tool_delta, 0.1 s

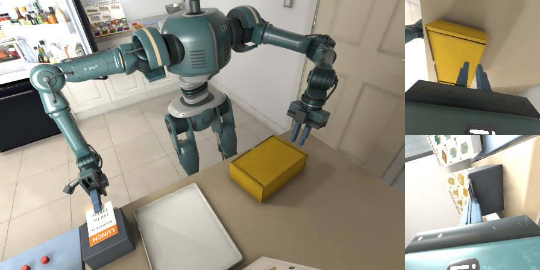R -367 572 379, 46 13 -88, -4 99 12, 0. L 276 507 562, -19 97 -16, 60 -1 -80, 18. Base. Camera 1513, -5 63 77, 100 8 0

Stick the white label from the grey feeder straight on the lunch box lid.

R496479490499500499501 L500500500 B500500500
